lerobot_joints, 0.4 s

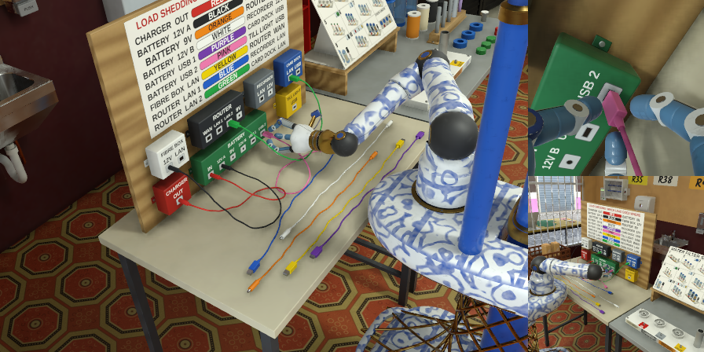R joints 64 85 60 133 -15 -68 114, 607 -26 66, 98 1 -21, -21 2 -98, 27, tips 0 -21 146, 19 11 147, -19 11 147. Torso joints 557. Base. Camera -273 1089 975, 52 -61 -60, -80 -60 -8
{"j1.pos": 64.2, "j2.pos": 85.5, "j3.pos": 59.9, "j4.pos": 132.6, "j5.pos": -14.6, "j6.pos": -67.7, "j7.pos": 113.6, "grip.pos": 19, "thumb_x.pos": 0.0, "thumb_y.pos": -21.0, "thumb_z.pos": 146.1, "index_x.pos": 18.7, "index_y.pos": 10.5, "index_z.pos": 146.7, "middle_x.pos": -18.7, "middle_y.pos": 10.7, "middle_z.pos": 146.6, "t1.pos": 557.2, "forward.pos": 0.0, "left.pos": 0.0, "turn_left.pos": 0.0}

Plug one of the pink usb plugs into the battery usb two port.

{"j1.pos": 65.1, "j2.pos": 88.6, "j3.pos": 57.1, "j4.pos": 133.0, "j5.pos": -23.3, "j6.pos": -70.5, "j7.pos": 114.3, "grip.pos": 19, "thumb_x.pos": 0.0, "thumb_y.pos": -22.1, "thumb_z.pos": 146.7, "index_x.pos": 18.7, "index_y.pos": 10.6, "index_z.pos": 146.8, "middle_x.pos": -19.2, "middle_y.pos": 11.2, "middle_z.pos": 146.9, "t1.pos": 557.2, "forward.pos": 0.0, "left.pos": 0.0, "turn_left.pos": 0.0}
